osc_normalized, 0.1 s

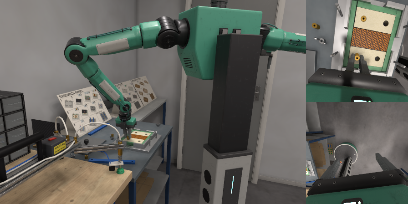R 285 -487 462, 0 0 -100, -35 -94 0, 110. L 285 387 57, 19 -15 -97, -57 -82 1, 14. Base. Camera -882 582 550, 93 -28 -24, -28 -96 2

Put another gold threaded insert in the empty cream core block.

[0.000, 0.000, 0.000, 0.000, 0.000, 0.000, -1.00, 0.002, -0.006, -0.008, 0.000, 0.000, 0.000, 1.00, 0.000, 0.000, 0.000]
